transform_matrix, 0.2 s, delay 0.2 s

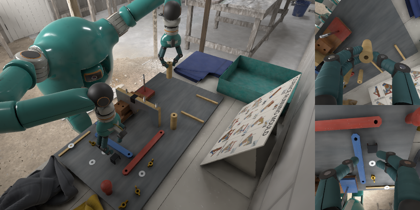R 476 -223 97, -1 0 -100, -1 -100 0, 36, tips 0 -27 146, 12 26 147, -12 26 147. L 427 216 205, 0 -1 -100, 69 72 -1, 16, tips 0 16 145, 12 -17 146, -12 -17 146. Base. Camera 871 -473 686, -45 59 -67, 81 59 -2
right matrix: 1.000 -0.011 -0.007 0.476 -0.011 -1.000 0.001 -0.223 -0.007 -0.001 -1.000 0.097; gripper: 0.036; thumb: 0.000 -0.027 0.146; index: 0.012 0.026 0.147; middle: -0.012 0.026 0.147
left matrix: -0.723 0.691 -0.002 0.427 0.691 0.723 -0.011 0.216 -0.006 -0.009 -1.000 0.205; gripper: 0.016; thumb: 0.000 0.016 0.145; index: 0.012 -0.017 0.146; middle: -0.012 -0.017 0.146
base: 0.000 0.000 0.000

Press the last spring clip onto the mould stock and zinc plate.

right matrix: 1.000 -0.012 -0.006 0.482 -0.012 -1.000 -0.003 -0.238 -0.006 0.003 -1.000 0.077; index: 0.012 0.027 0.147
left matrix: -0.722 0.691 -0.004 0.427 0.691 0.722 -0.010 0.216 -0.004 -0.010 -1.000 0.204; gripper: 0.001; thumb: 0.000 0.001 0.138; index: 0.012 -0.003 0.140; middle: -0.012 -0.004 0.141
